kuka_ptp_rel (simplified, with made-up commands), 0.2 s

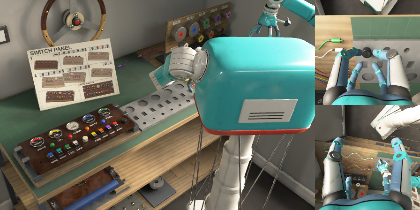R joints 79 47 -45 112 99 -113 -8, 387 -160 404, 0 0 -100, 0 100 0, 126, tips 0 -73 123, 72 0 123, 0 72 123, -72 0 123. L joints 43 17 -48 80 43 -95 43, 453 100 62, 1 -1 -100, -98 18 -1, 37, tips 0 25 123, 25 0 123, 0 -25 123, -25 0 123. Torso joints 611. Base. Camera -996 509 1111, 78 -11 -62, -9 -99 6

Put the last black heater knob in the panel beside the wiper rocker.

R: PTP_REL {A1 -0.06, A2 0.08, A3 0.03, A4 0.02, A5 0.00, A6 0.01, A7 -0.07}
L: PTP_REL {A1 -0.05, A2 -0.90, A3 -0.46, A4 -2.19, A5 -0.52, A6 0.96, A7 -0.16}
